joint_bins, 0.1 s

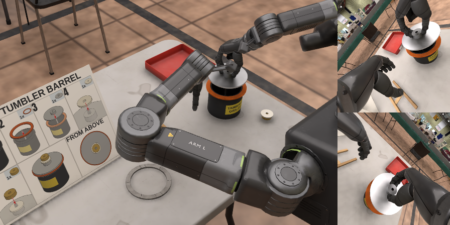R joints 127 44 -110 113 72 -61 66, 545 -137 163, 2 2 -100, 98 17 2, 26, tips 15 24 124, 24 65 125, 7 65 125, -10 43 56, -22 42 51. L joints 113 33 -95 107 71 -62 51, 537 33 148, 1 -1 -100, -86 50 -2, 67, tips 15 -2 125, 21 -85 125, 4 -85 125, -13 -86 122, -27 -87 109. Torso joints 164. Base. Camera -256 828 1062, 56 -50 -66, -66 -75 1

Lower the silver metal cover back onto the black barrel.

128 128 128 128 128 128 128 30 128 128 128 128 128 128 128 128 128 128 128 128 128 128 128 128 128 128 128 128 128 128 166 128 131 128 128 130 128 128 128 128 128 128 128 128 128 128 128 128 128 128
